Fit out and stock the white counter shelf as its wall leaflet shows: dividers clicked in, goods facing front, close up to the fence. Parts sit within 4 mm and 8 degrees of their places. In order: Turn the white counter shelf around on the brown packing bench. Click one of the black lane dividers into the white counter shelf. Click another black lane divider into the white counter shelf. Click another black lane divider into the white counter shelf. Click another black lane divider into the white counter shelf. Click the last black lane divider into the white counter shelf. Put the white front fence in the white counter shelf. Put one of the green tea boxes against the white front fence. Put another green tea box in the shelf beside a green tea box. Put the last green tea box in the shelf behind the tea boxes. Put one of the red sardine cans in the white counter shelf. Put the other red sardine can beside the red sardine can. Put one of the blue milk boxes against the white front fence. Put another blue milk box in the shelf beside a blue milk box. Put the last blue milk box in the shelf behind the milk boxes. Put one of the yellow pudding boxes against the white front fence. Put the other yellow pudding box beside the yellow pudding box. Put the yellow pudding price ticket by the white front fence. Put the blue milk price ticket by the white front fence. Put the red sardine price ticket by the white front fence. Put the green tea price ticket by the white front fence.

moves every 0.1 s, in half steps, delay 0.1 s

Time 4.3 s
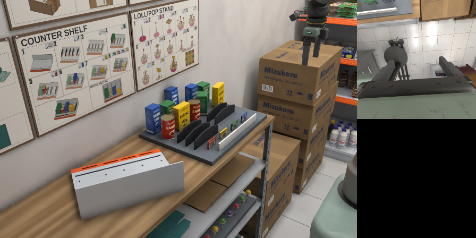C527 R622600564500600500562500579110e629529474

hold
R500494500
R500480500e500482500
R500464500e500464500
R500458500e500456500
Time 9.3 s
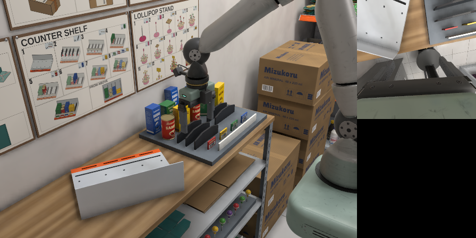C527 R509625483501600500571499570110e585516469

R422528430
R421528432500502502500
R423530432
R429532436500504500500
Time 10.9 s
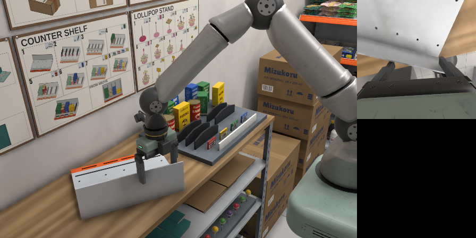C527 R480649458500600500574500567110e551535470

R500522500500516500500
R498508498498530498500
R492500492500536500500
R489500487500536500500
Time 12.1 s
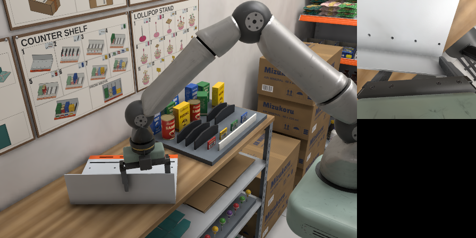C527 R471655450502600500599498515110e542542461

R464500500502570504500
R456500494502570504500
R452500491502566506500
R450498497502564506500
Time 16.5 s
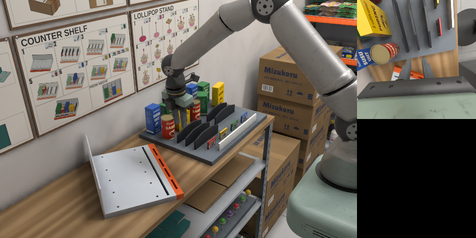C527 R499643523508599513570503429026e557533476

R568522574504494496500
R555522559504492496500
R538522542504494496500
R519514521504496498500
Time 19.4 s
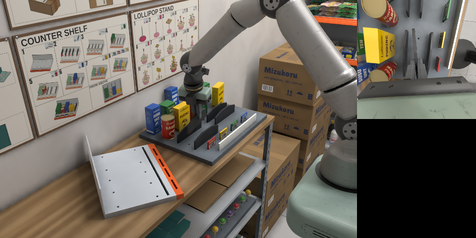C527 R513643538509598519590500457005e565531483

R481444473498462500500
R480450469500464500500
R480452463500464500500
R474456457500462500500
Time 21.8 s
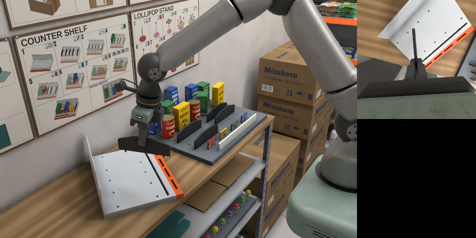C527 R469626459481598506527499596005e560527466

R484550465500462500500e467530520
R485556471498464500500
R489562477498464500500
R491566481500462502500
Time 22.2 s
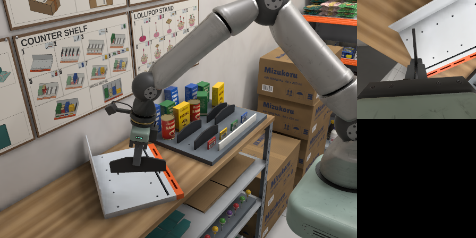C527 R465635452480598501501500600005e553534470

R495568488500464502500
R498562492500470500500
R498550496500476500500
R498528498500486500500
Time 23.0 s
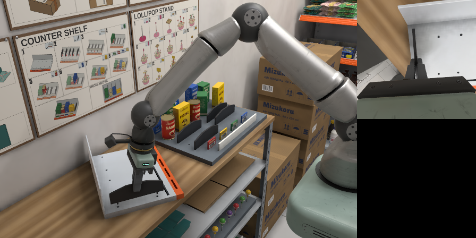C527 R464655448481598493465500594005e544545475

R500504500
R498510498
R498514498
R500516500
R500518502
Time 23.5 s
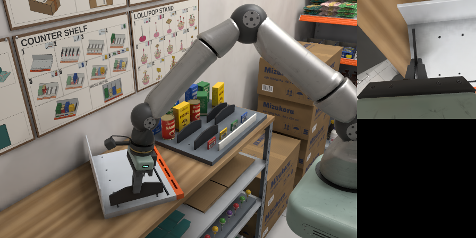C527 R463657447481598493466500594005e543546475

R500520500
R500522500
R500528500
hold
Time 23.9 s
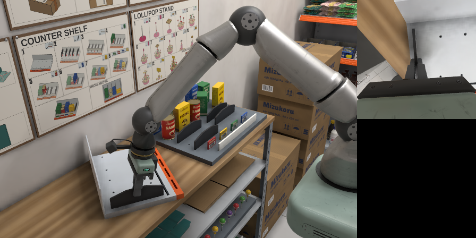C527 R463659448481598493466500594005e542547475

hold
R500516500
R500506500
R500500500
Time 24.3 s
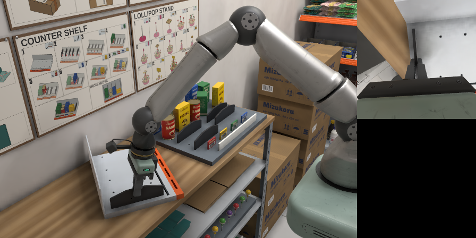C527 R463660448480598493466500594005e542547475

R500498500
hold
R500502500
hold
hold
R500502500502500498515
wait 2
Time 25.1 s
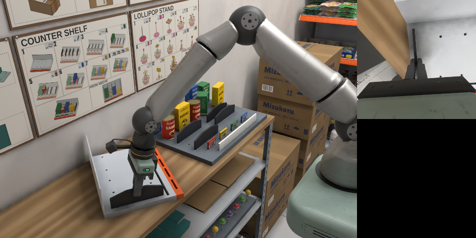C527 R463660448480598493466500594009e542546475

hold
R500488498
R500468498
R500450502
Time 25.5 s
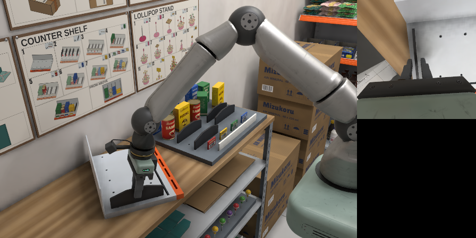C527 R463659448481598494466499594020e543546474

R504438506e529476512
R513432519498496500500e539470520
R530432542500490498500e551466529
R543444562500486498506
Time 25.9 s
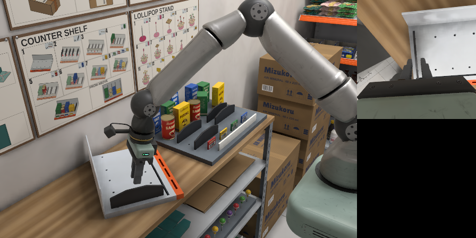C527 R465646449481598493464500593020e549540476

R550466575500484496500
R556482581502482496500
R558494581502482496500
R558500583500486498500
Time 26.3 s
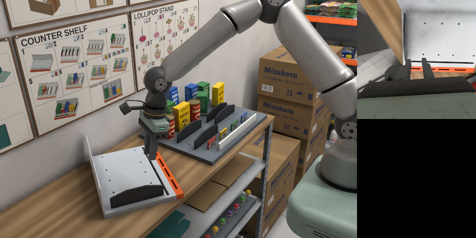C527 R475637465484598492453499588026e562534485

R556506583500488498500
R558510583502488496500
R558512583502488496500e546504540
R556514583500488498500
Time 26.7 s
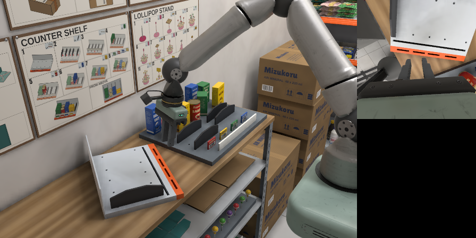C527 R488638483487599491444500583026e573533493

R556516583500490498500
R556516581502490498500
R556516583502490498500
R558518583502490498500
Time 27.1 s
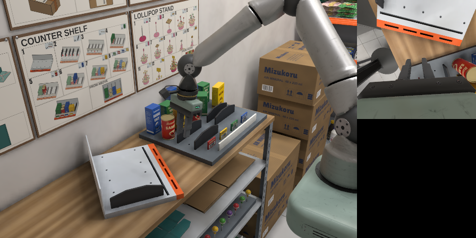C527 R500641502489599491437500578026e583534502

R558518583502490498500
R556520581502488498500
R554522581502484498500e542526538
R546522571502482498500
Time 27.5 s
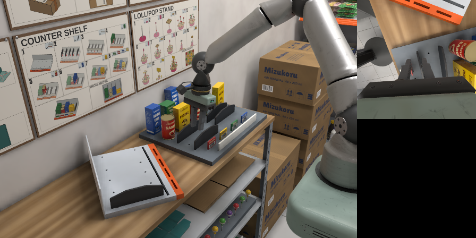C527 R512645518490599491432500573026e592537509

R537522552502480496500
R522516531502484498500
R509506513502492498500
hold
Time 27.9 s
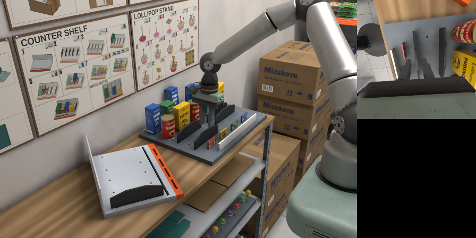C527 R521650532493599492422500562026e598542515

R498500498
hold
R500510500
R498526498500500502500
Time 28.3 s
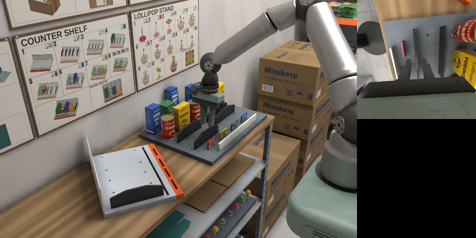C527 R522650533494600492421500561026e598542515

R498538498
R498540500
R500534500
R500520500
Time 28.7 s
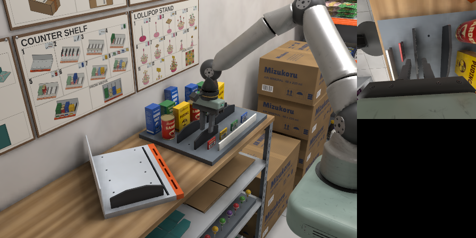C527 R521657532493599492421500561026e596545517

R500508500
hold
hold
R500500500500500500474
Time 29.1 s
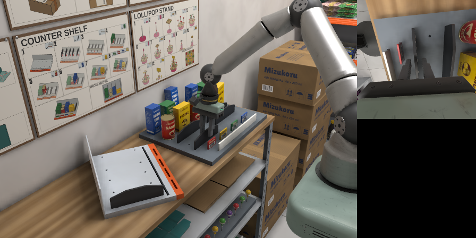C527 R521660532493599492421499561026e595547518

hold
hold
hold
R500496500
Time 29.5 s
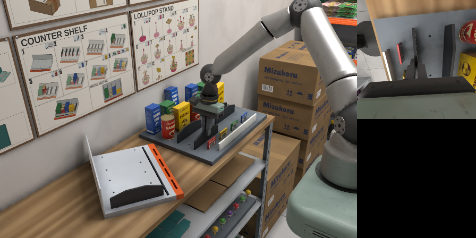C527 R521660532493599492421499561005e595547518

R500478500
R496460496500502500500
R477456475500512500500
R452464451500520500500
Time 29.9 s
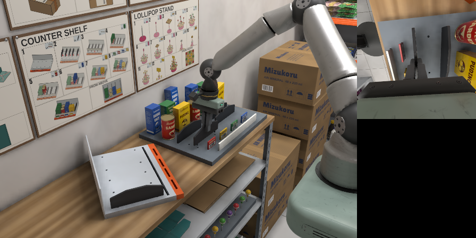C527 R520654531493599492422499563005e596544516

R437474435500522500500
R432482428500520500500e447488473
R430488424500516500500e445496475
R428492422500514500500
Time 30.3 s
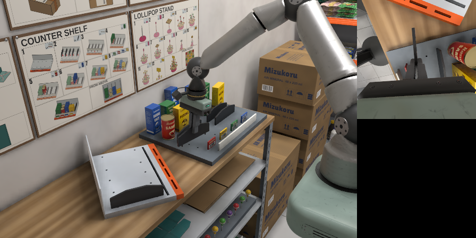C527 R509649519492599493432499573005e587540509

R428494422500512500500
R428496424500512500500
R428498424500512500500
R428498424500510502500
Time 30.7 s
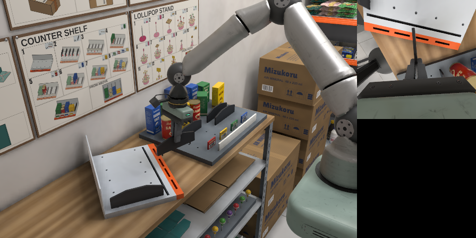C527 R491648500492600494441500580005e573540502

R430500424500512502500
R430502424500512500500
R430504424500514500500e438524465
R428506424500516500500
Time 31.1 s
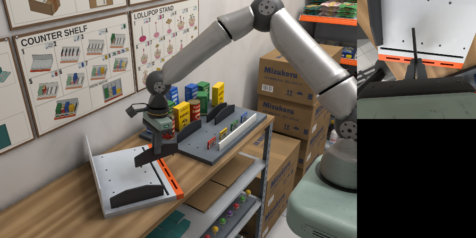C527 R475648483491599495448500586005e559543494

R430514426500520500500
R436522431500522500500
R453528449500518502500
R472532470500512502500
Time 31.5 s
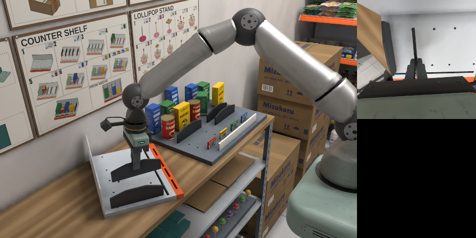C527 R460652467491600496462500592005e545549484

R489520487
R496506496
hold
hold
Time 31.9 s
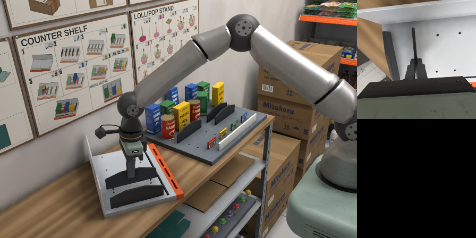C527 R458655464490599497465500594005e541553481

R500504500498500500500
R498508498
R498514500498500500500
R500518500
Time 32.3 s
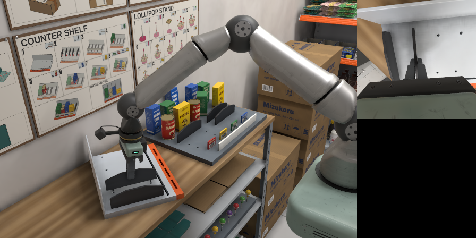C527 R458656464490599496465501594005e541553482

R500518500
R500518500
R500522500
R502528500
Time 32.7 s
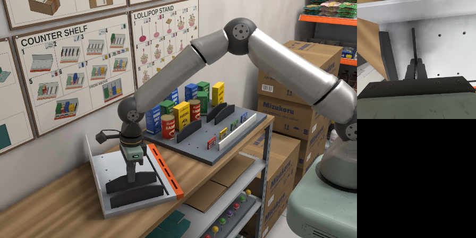C527 R457660464490599495465501594005e540555482

R500528498
R500524498
R500514498
R500504498
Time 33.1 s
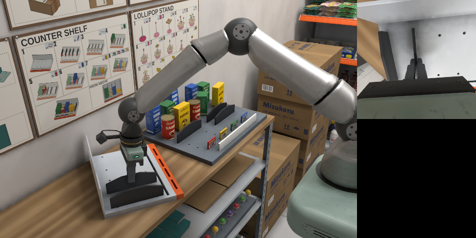C527 R457660464490599496465500594005e539555482

R500498498
R500496498
hold
R500500498
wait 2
R500500498498500498515
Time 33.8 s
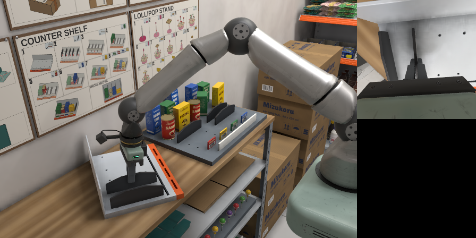C527 R457660464490599496465501594005e540555482

hold
hold
hold
R502490502
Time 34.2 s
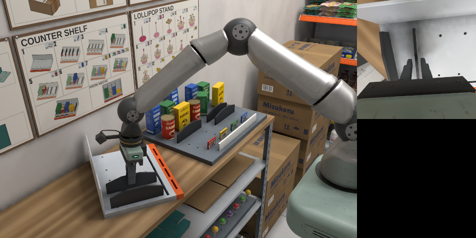C527 R457660464490599495465502594020e540555482

R502468502
R502448502502498500500e518478503
R504434506502492498500
R513430523500484498500
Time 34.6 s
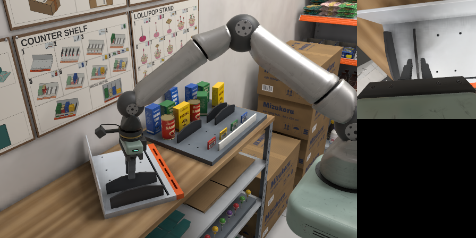C527 R458655464490599495465501594020e542552482

R528432546502478496500
R542448568502478496506
R548468581502480496500
R551486589502484496500
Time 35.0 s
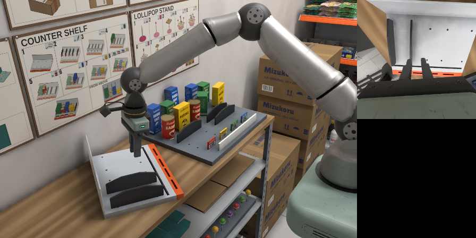C527 R462640471493600496453501588022e550546487

R553498587502486498500
R553504587502486498500
R553508589500488498500e544500544
R551514589500490498500e542504544
